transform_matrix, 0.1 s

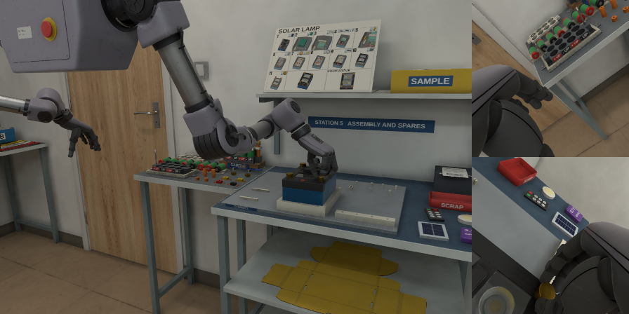R 461 -487 128, 1 0 -100, 9 -100 0, 15, tips 14 33 124, 22 64 125, 5 63 124, -11 40 63, -27 38 58. L 275 360 178, 0 0 -100, -100 0 0, 96, tips 15 12 123, 26 -105 124, 5 -106 125, -16 -106 122, -40 -102 103. Base. Camera -596 -771 451, 85 47 -23, 48 -88 -3
right matrix: 0.996 0.093 0.007 0.461 0.093 -0.996 0.005 -0.487 0.007 -0.004 -1.000 0.128; gripper: 0.015; thumb: 0.014 0.033 0.124; index: 0.022 0.064 0.125; middle: 0.005 0.063 0.124; ring: -0.011 0.040 0.063; little: -0.027 0.038 0.058
left matrix: 0.000 -1.000 0.001 0.275 -1.000 0.000 0.002 0.360 -0.002 -0.001 -1.000 0.178; gripper: 0.096; thumb: 0.015 0.012 0.123; index: 0.026 -0.105 0.124; middle: 0.005 -0.106 0.125; ring: -0.016 -0.106 0.122; little: -0.040 -0.102 0.103
base: 0.000 0.000 0.000

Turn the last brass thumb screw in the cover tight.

right matrix: 0.933 -0.361 0.002 0.462 -0.361 -0.933 -0.004 -0.488 0.003 0.003 -1.000 0.129; gripper: 0.001; thumb: 0.016 0.044 0.120; index: 0.021 0.057 0.124; middle: 0.005 0.059 0.123; ring: -0.011 0.040 0.062; little: -0.027 0.038 0.056
left matrix: 0.000 -1.000 0.000 0.275 -1.000 0.000 0.000 0.360 0.000 0.000 -1.000 0.178
